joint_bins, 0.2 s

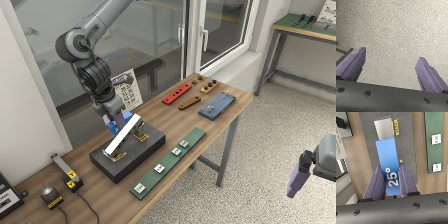R joints 35 47 -48 54 -78 -24 95, 406 -467 183, -19 5 -98, 21 98 1, 27. L joints 19 -5 -20 85 8 -105 13, 516 87 317, 0 0 -100, 0 100 0, 94. Torso joints 785. Base. Camera 809 -60 667, -69 -37 -63, -47 89 -1

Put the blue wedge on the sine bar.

148 107 117 75 137 132 102 0 128 128 128 128 128 128 128 255 128 128 128 128
